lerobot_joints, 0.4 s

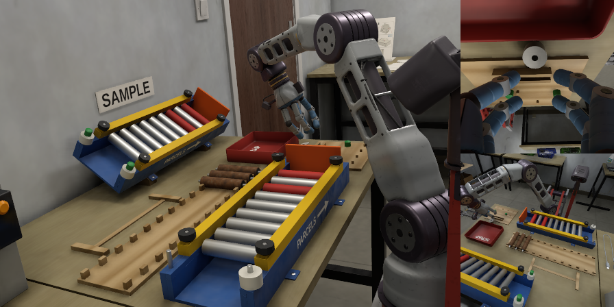R joints 37 27 78 -18 98 53, 654 -365 70, -48 -1 -88, 2 -100 1, 39, tips 18 -27 147, 18 27 147, -18 27 147, -18 -28 147. Torso joints 59. Camera 205 887 434, 48 -83 -30, -88 -47 -10
{"j1.pos": 37.0, "j2.pos": 26.9, "j3.pos": 78.1, "j4.pos": -17.6, "j5.pos": 97.8, "j6.pos": 53.2, "grip.pos": 31, "thumb_x.pos": 18.3, "thumb_y.pos": -27.4, "thumb_z.pos": 146.5, "index_x.pos": 18.4, "index_y.pos": 27.4, "index_z.pos": 146.7, "middle_x.pos": -18.4, "middle_y.pos": 26.9, "middle_z.pos": 147.0, "ring_x.pos": -18.4, "ring_y.pos": -27.7, "ring_z.pos": 147.0, "t1.pos": 59.3}

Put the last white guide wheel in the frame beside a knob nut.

{"j1.pos": 37.1, "j2.pos": 28.5, "j3.pos": 80.5, "j4.pos": -17.2, "j5.pos": 95.3, "j6.pos": 53.7, "grip.pos": 31, "thumb_x.pos": 18.3, "thumb_y.pos": -27.5, "thumb_z.pos": 146.5, "index_x.pos": 18.4, "index_y.pos": 27.7, "index_z.pos": 146.6, "middle_x.pos": -18.4, "middle_y.pos": 26.2, "middle_z.pos": 147.0, "ring_x.pos": -18.4, "ring_y.pos": -27.8, "ring_z.pos": 147.0, "t1.pos": 59.3}
